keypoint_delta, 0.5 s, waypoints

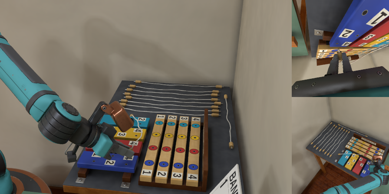R -53 564 819, 71 62 34, -44 0 90, 13. Base. Camera 642, 0 43 90, 100 0 0

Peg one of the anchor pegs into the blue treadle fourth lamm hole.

R501519499494501512505501490 B500500500
